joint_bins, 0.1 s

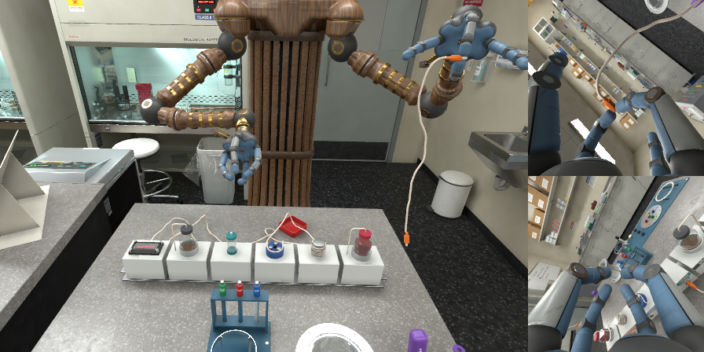R joints 62 59 -114 134 -17 -80 -85, 687 -164 342, 94 -1 -34, -33 26 -91, 31, tips 0 -25 179, 25 0 179, 0 25 178, -25 0 179. L joints 60 62 -43 112 66 -65 4, 814 361 717, 87 -42 -25, -23 10 -97, 6, tips 0 12 163, 116 0 177, 1 -13 162, -116 0 177. Torso joints 491. Base. Camera 1577 -71 812, -88 -1 -47, -2 100 2

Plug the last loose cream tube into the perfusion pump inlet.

128 128 128 127 128 128 128 40 128 128 128 128 128 128 128 128 128 128 128 128 128 128 128 127 128 128 128 0 128 128 128 128 128 128 128 128 128 128 128 128 128 110 125 128
